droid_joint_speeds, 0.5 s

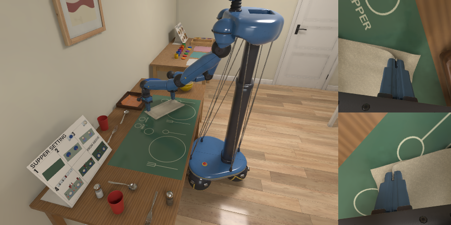R joints -13 8 88 5 -102 -43, 453 -105 791, -11 7 -99, -83 54 13, 2. L joints -10 39 41 -3 -86 -113, 609 135 791, -11 7 -99, 83 -54 -13, 2. Torso joints 704. Base. Camera 70 1452 1719, 22 -80 -56, -97 -26 -1

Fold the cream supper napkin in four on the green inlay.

[0.02, 0.03, -0.09, 0.01, 0.03, -0.02, 0.94, 0.00, 0.09, -0.20, -0.01, 0.10, 0.01, 1.00, 0.000, 0.000, 0.000, 0.000]
